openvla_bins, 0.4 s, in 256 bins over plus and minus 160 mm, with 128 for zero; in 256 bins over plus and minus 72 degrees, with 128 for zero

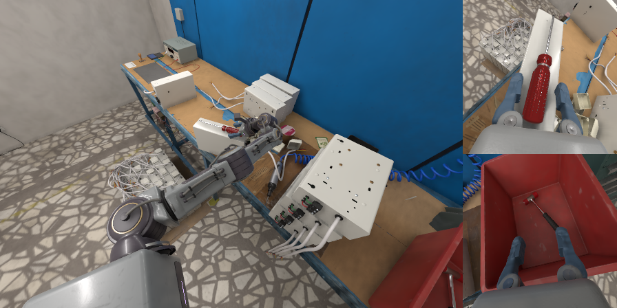R 570 428 291, 65 11 75, 50 69 -53, 50. L 12 -109 722, -70 6 71, 37 -82 44, 52. Base. Head 67 53. Camera 713, 0 -60 -80

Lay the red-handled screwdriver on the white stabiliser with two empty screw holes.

128 128 128 128 128 128 176 134 122 114 128 128 128 185 128 128 128 128 128
